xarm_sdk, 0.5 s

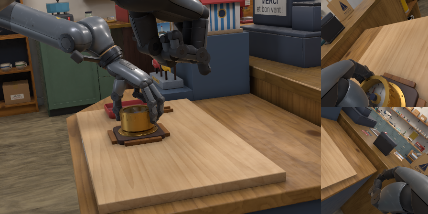R 516 -193 1085, 8 3 -100, 92 37 8, 0, tips 35 77 95, 30 110 120, 6 40 65, -13 38 60. L 548 286 908, -1 0 -100, -86 52 1, 71, tips 17 -5 124, 28 -93 125, 6 -92 124, -14 -43 57. Camera 383 -698 1195, 22 94 -26, 97 -24 -7
right.set_servo_cartesian([516.3, -192.7, 1084.9, 175.1, 0.0, 112.0])
right.set_gripper_position(0)
right.move_thumb(35.3, 77.0, 94.6)
right.move_index(29.5, 109.9, 120.3)
right.move_middle(5.6, 40.2, 64.8)
right.move_ring(-13.0, 37.9, 59.8)
left.set_servo_cartesian([547.8, 286.3, 908.2, 179.4, -0.3, -121.2])
left.set_gripper_position(630)
left.move_thumb(16.6, -5.0, 124.2)
left.move_index(27.8, -93.1, 125.2)
left.move_middle(5.6, -92.4, 124.4)
left.move_ring(-13.6, -43.1, 56.5)

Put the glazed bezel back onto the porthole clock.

right.set_servo_cartesian([516.3, -192.8, 1084.9, 175.1, 0.0, 112.0])
right.move_thumb(35.3, 77.0, 94.5)
right.move_index(29.9, 109.9, 120.3)
right.move_middle(5.6, 40.3, 64.7)
right.move_ring(-12.5, 37.3, 60.4)
left.set_servo_cartesian([548.9, 285.7, 908.1, 179.7, -1.1, -170.2])
left.set_gripper_position(501)
left.move_thumb(18.4, -28.4, 123.0)
left.move_index(26.9, -80.0, 125.4)
left.move_middle(5.6, -81.1, 123.7)
left.move_ring(-13.5, -43.2, 56.6)
